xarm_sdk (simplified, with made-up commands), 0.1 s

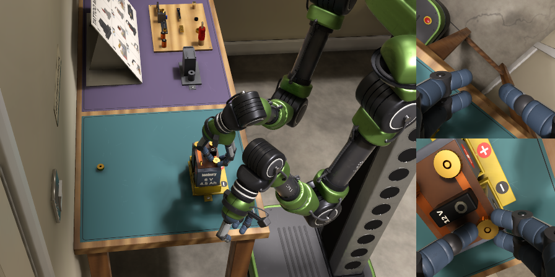R 440 78 128, 0 0 -100, -93 38 0, 12, tips 0 -15 144, 12 13 146, -12 14 146. L 440 349 173, 0 0 -100, 77 64 0, 25, tips 0 21 145, 12 -21 147, -12 -20 147. Base. Camera 677 1080 1365, -14 -65 -75, -99 14 6
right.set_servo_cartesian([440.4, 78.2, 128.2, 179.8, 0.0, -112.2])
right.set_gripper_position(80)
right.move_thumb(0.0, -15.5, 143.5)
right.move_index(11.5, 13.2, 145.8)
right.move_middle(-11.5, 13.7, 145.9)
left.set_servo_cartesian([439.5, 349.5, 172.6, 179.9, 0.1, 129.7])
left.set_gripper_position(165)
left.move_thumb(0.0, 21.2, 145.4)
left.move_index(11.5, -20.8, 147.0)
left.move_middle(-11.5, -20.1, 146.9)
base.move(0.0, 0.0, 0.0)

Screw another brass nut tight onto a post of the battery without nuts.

right.set_servo_cartesian([441.5, 79.2, 128.6, 179.7, -0.1, -99.2])
right.set_gripper_position(100)
right.move_thumb(0.0, -17.5, 143.5)
right.move_index(11.5, 15.2, 145.8)
right.move_middle(-11.5, 15.7, 145.9)
left.set_servo_cartesian([439.7, 349.4, 172.5, 180.0, 0.1, 129.7])
left.move_thumb(0.0, 20.7, 145.7)
left.move_index(11.5, -20.1, 146.9)
left.move_middle(-11.5, -20.0, 147.0)
base.move(0.1, 0.0, 0.0)
